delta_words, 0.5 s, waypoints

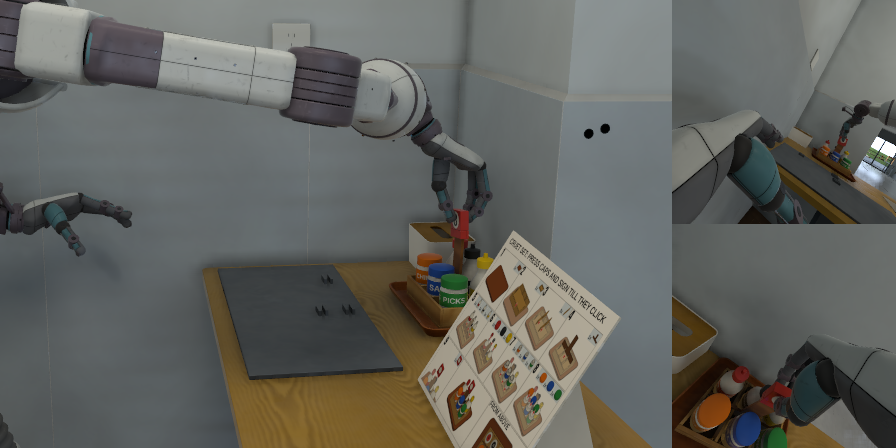R 262 466 1920, 6 99 -15, 98 -3 20, 13, tips 21 40 153, 34 72 154, 9 74 154. L -478 540 1981, 85 38 -37, -49 29 -82, 119, tips 21 14 152, 30 -130 154, 6 -130 154. Base. Camera 672, 1 25 97, 100 -2 0

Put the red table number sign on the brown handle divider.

R down 7 near 4 tipaway 9 tipleft 2 close 13t502517495i498490497m500494497 L right 0i500500500m500500500 B500500500
